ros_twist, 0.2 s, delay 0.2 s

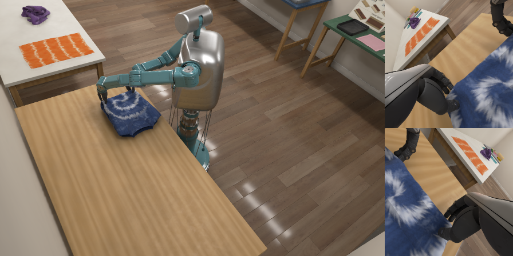R 448 -56 68, -15 11 -98, 79 -58 -19, 26, tips 15 26 124, 21 67 125, 4 68 125. L 598 90 69, -12 14 -98, -66 73 19, 26, tips 15 -26 124, 22 -67 125, 4 -67 125. Base. Camera 35 1504 1504, -3 -67 -75, -99 -9 12

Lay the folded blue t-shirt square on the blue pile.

right_twist: {linear: {x: 0.001, y: 0.000, z: 0.018}, angular: {x: -0.06, y: -0.05, z: 0.00}}
right_gripper: {position: 0.038}
right_thumb: {thumb_x: 0.000, thumb_y: -0.013, thumb_z: 0.000}
right_index: {index_x: 0.000, index_y: 0.013, index_z: 0.000}
right_middle: {middle_x: 0.000, middle_y: 0.013, middle_z: 0.000}
left_twist: {linear: {x: 0.001, y: 0.002, z: 0.018}, angular: {x: -0.06, y: -0.04, z: 0.00}}
left_gripper: {position: 0.037}
left_thumb: {thumb_x: 0.001, thumb_y: 0.011, thumb_z: 0.000}
left_index: {index_x: 0.000, index_y: -0.006, index_z: 0.000}
left_middle: {middle_x: 0.000, middle_y: -0.007, middle_z: 0.000}
cmd_vel: {linear: {x: 0.000, y: 0.000}, angular: {z: 0.00}}
